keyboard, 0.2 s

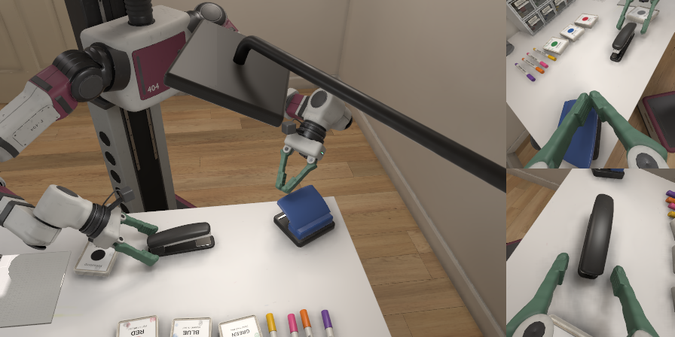R -223 688 563, 69 71 13, 20 -1 -98, 70. L 75 604 662, -46 66 -59, -80 -1 60, 0. Camera 1477, 1 64 77, 100 -1 0

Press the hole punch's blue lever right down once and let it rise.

R> a13 r14 L> d24 r1 w11 i1 q3 l1
